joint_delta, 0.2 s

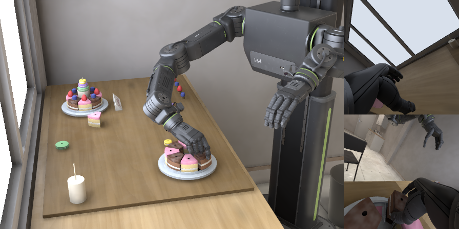R joints 73 11 -85 53 129 -62 -67, 545 70 67, -20 25 -95, -6 96 27, 27, tips 12 12 105, 12 66 105, 5 37 53, -8 35 47, -18 35 43. L joints 95 80 -84 122 51 -59 55, 543 331 271, 37 2 -93, -93 -5 -37, 60, tips 13 -3 105, 17 -76 105, 4 -75 105, -10 -76 102, -23 -77 91. Torso joints 684. Base. Camera 1438 951 803, -60 -68 -43, -74 67 -1

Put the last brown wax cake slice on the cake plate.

R499499502485502485495485t501516498i502485497m500500501r500500500l500500500 B500500500
